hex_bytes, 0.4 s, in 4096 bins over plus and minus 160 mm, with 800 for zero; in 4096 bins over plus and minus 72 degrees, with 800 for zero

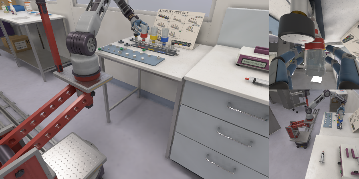R 73 324 1359, 55 48 -69, 78 -1 62, 66, tips 18 -41 146, 18 41 147, -18 41 146, -18 -41 147. Base. Camera 1316, 0 55 83, 100 0 0

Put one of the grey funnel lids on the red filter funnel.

86485854485199883A787800800800800800800800800800800800800800800800
